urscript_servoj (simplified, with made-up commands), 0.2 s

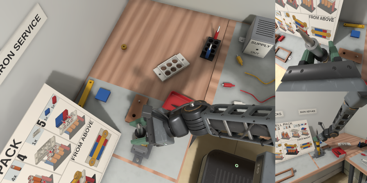R joints 10 17 120 -66 -33 -136, 586 7 176, 80 37 -47, 42 -91 0, 43. Torso joints 521. Camera 480 141 828, 21 -36 -91, -94 -34 -8
servoj([0.1671, 0.2969, 2.1029, -1.1548, -0.5786, -2.3675])
rq_move(138)
set_torso([0.521])

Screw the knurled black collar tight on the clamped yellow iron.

servoj([0.2542, 0.3935, 1.9560, -1.5854, -0.8571, -2.2058])
